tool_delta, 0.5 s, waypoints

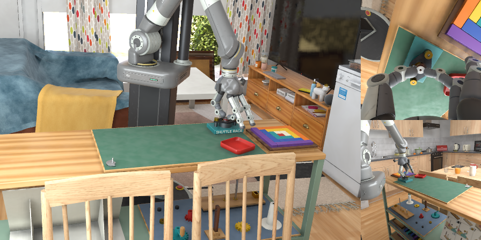R 223 590 1648, 3 100 -4, 66 -5 -75, 13, tips 0 -20 158, 30 111 168, 0 16 160, -30 111 168. Base. Camera 1494, 2 35 94, 100 -6 0

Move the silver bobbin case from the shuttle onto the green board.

R500502479500501501487t500503498i500490506m500495497r500500500 B500500500
